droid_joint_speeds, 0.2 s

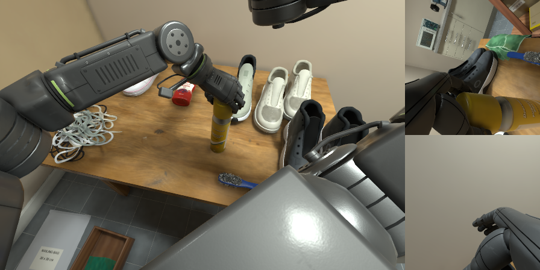R joints 9 131 10 140 -133 76 -2, 469 -354 442, 94 3 -33, 8 -99 15, 81, tips 13 -10 103, 18 89 104, 3 90 105, -11 90 102, -24 88 86. L joints 92 -11 -86 75 118 -60 -79, 363 -266 211, 20 -35 -91, 87 50 0, 49, tips 14 -9 104, 18 -71 105, 3 -70 105, -11 -63 102, -23 -66 92. Torso joints 643. Camera 114 -41 543, 49 -31 -82, -54 -84 0

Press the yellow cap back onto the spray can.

[0.00, 0.00, 0.00, 0.00, 0.00, 0.00, 0.00, 0.00, 0.000, 0.000, 0.000, 0.000, 0.000, 0.000, 0.000, 0.000, 0.000, 0.000, 0.000, 0.000, 0.000, 0.000, 0.000, -0.05, 0.02, -0.03, 0.03, -0.04, 0.03, 0.00, 0.59, 0.000, 0.000, 0.000, 0.000, 0.000, 0.000, 0.000, 0.000, 0.000, 0.000, 0.000, 0.000, 0.000, 0.000, 0.000, 0.000]
